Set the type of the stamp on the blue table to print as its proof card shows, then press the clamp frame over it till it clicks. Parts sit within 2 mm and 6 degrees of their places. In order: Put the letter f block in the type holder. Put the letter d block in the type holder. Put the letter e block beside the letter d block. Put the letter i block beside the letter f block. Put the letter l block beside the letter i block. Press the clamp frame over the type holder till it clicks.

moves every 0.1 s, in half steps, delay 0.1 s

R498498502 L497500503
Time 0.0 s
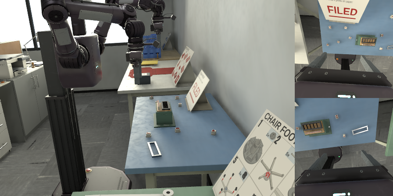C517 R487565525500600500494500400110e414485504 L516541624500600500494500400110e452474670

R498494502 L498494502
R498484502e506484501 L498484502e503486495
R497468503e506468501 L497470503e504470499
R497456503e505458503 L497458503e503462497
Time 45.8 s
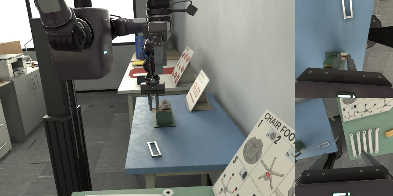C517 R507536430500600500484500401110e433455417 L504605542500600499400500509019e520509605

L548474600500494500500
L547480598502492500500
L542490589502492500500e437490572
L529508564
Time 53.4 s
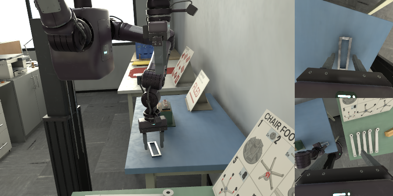C517 R507536430500600500484500401110e433456417 L499631491500600501401500486056e518526552

hold
hold
L499498504500500500460
L499498504500500500460
L500500502500500500460
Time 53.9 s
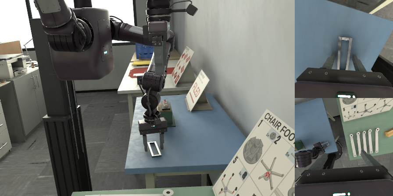C517 R507536430500600500484500401110e433456417 L499632491500600500401500486056e517527552

hold
hold
L498498502498500500460
L498498502498500500490
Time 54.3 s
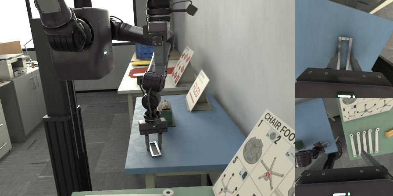C517 R507536430500600500484500401110e433456417 L499632491500600501401500486038e517527552

L500498502500500500490
L500498502500500500490
hold
hold
hold
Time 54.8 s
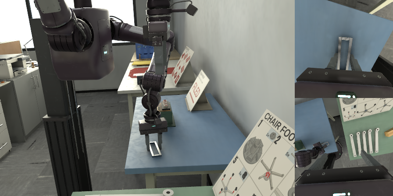C517 R507536430500600500484500401110e433456417 L499632491500600500401500486038e518527553

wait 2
L498484508
L503466517
L511450545499504504500e523460546
L519442576501506506500
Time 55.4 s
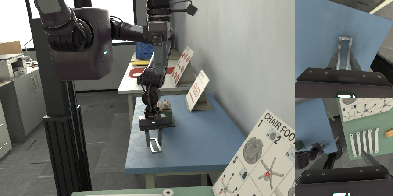C517 R507536430500600500484500401110e433456417 L500628494500600500401500486038e519525555

L525440595501506506500
L525442602498506508500
L527442602498506508500
Re506500499 L527444604500506508500e495450607
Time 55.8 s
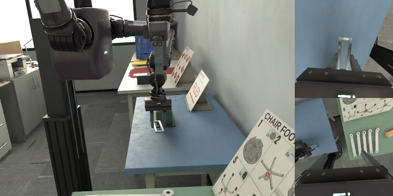C517 R507536430499600500484500401110e433456417 L506614514494600499401494491038e524514576

L529448604501506506500
L531452605501506506500
L530464609500506508500
L527478612500506508500
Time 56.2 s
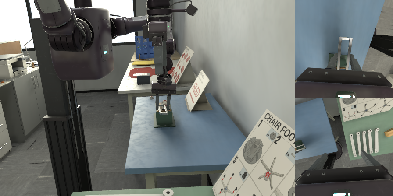C517 R507536430500600501484500401110e433456417 L513603537489599499401489496038e521504602

L522498615501506506500e453490588
L516512614501506506500e451496575
L510514594501504504500e459502559
L506512569502504502500e472502537
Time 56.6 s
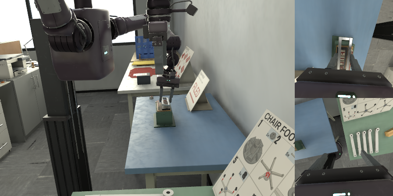C517 R507535431500600500484500401110e433456417 L518604562484599500401484500038e510502623

L501510541
L500504520
hold
L500500502
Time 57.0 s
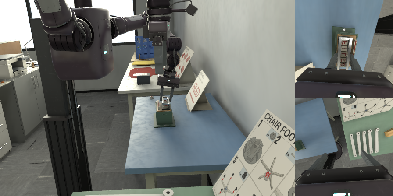C517 R507536431500600500484500401110e433456417 L518605570483599500401483502038e505502630

hold
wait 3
L498498500
L497498497
hold
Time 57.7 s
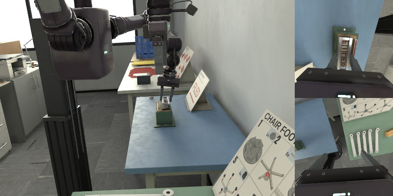C517 R507536431500600500484500401110e433456417 L519606570483599501401483502038e505502630

hold
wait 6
L500504502
L502508502
L500508502
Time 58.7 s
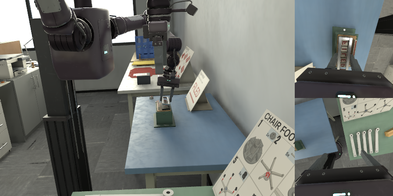C517 R507536431500600500484500401110e433456417 L518606570483599501401483502038e505503629

L498506500
L494504499
L492500500
L494500501500500492500
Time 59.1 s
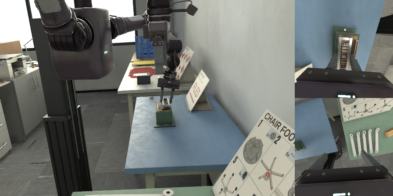C517 R507536431500600500484500401110e433456417 L519608570483599501401483502038e506503629

L498502502500500482500
L498502502499500477500
L498502500498500479500
L500500500499500487500
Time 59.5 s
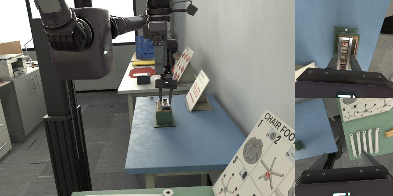C517 R507536430500600500484500401110e433456417 L518608570494600500400494502038e503504632

hold
hold
L500504500
L498510502
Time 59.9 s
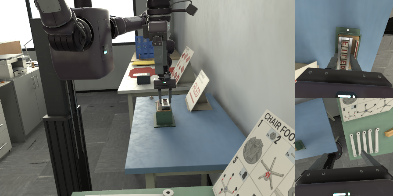C517 R507536431500600500484500401110e433456417 L518609570500600500400500502038e502504633

L498514502e502520498
L498514500500500498500e505522497
L498520500
L498524500
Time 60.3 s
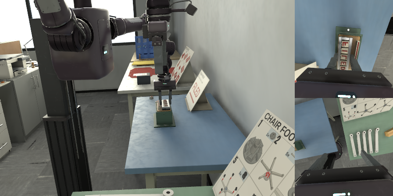C517 R507535431500600500484500401110e433456417 L518610570500600500400500502038e502507633

hold
hold
L498512500
L498504500
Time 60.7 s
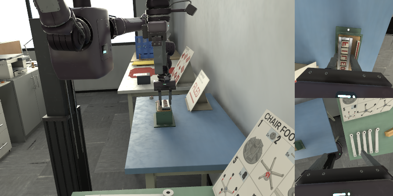C517 R507536431500600500484500401110e433456417 L518611570500600500400500502038e503507633

L498498500
L498492500
L498490500
hold
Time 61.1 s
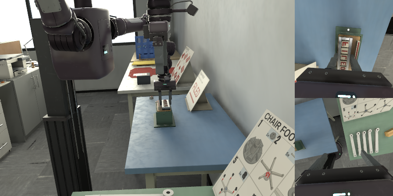C517 R508536430499600500484500401110e433456417 L518610570500600500400500502038e502507633

hold
hold
hold
L498502500
L498506500500500500510
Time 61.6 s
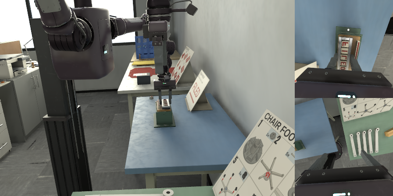C517 R507535431500600500484500401110e433456417 L518610570500600500400500502038e502507634

L498504500500500500505
L498500500
hold
hold
